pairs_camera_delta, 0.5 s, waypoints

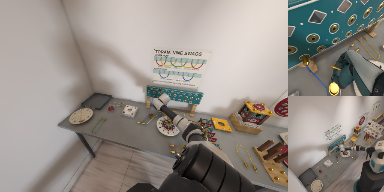R 132 103 926, -53 43 72, 82 6 57, 2, tips 18 34 106, 18 57 108, 7 45 63, -10 42 57, -21 41 52. Base. Head -45 35. Camera 717, 0 -82 -58

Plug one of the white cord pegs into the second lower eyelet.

position x=-10 y=-46 z=-35 rotation rx=-8.9 ry=+15.0 rz=+34.3 grip=-2 thumb thumb_x=+1 thumb_y=+8 thumb_z=-4 index index_x=+2 index_y=-9 index_z=-4 middle middle_x=+0 middle_y=+0 middle_z=+0 ring ring_x=+0 ring_y=+0 ring_z=-1 little little_x=+1 little_y=-1 little_z=+1 | base forward=+0 left=+0 turn_left=+0.0
